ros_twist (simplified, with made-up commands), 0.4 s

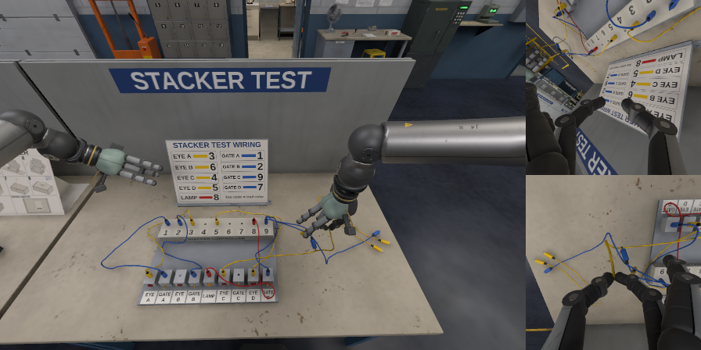R 464 -202 238, -1 1 -100, -8 100 2, 0, tips 0 -8 146, 23 78 145, 0 9 147, -23 88 141. L 615 365 314, 22 -72 -65, 61 62 -49, 23, tips 0 21 145, 23 -102 129, 0 -19 147, -23 -99 133. Base. Head 0 45. Camera 137 1 789, 70 0 -71, 0 -100 0

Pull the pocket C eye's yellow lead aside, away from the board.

right_twist: {linear: {x: 0.033, y: -0.017, z: -0.015}, angular: {x: 0.00, y: 0.01, z: -0.71}}
right_gripper: {position: 0.000}
right_thumb: {thumb_x: 0.000, thumb_y: 0.000, thumb_z: 0.000}
right_index: {index_x: 0.000, index_y: 0.000, index_z: 0.000}
right_middle: {middle_x: 0.000, middle_y: 0.000, middle_z: 0.000}
right_ring: {ring_x: 0.000, ring_y: 0.000, ring_z: 0.000}
left_twist: {linear: {x: 0.000, y: -0.001, z: 0.000}, angular: {x: 0.00, y: 0.00, z: 0.00}}
left_gripper: {position: 0.023}
left_thumb: {thumb_x: 0.000, thumb_y: 0.000, thumb_z: 0.000}
left_index: {index_x: 0.000, index_y: 0.000, index_z: 0.000}
left_middle: {middle_x: 0.000, middle_y: 0.000, middle_z: 0.000}
left_ring: {ring_x: 0.000, ring_y: 0.000, ring_z: 0.000}
cmd_vel: {linear: {x: 0.000, y: 0.000}, angular: {z: 0.000}}
head: {pan: 0.00, tilt: 0.00}
